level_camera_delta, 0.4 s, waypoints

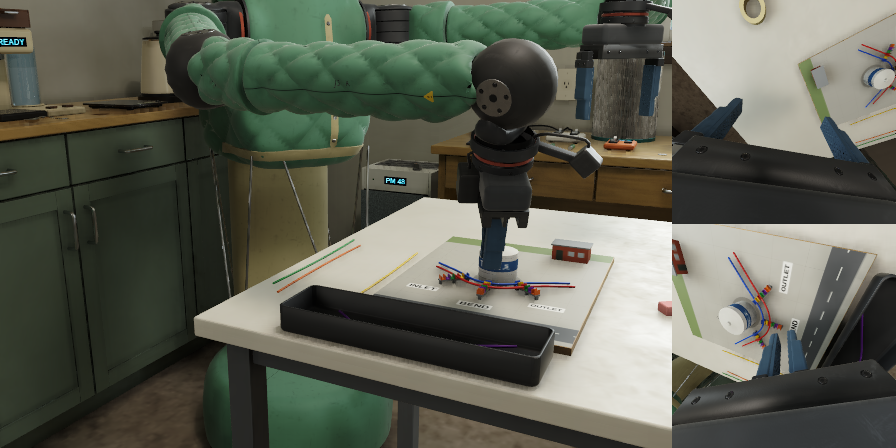R 179 231 735, 2 95 32, -8 33 -94, 11. L 414 89 988, 0 100 0, -93 0 -37, 110. Camera 1048, 0 25 97, 100 1 0

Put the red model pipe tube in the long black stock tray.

R523519525504494500500 L500500500500500500500
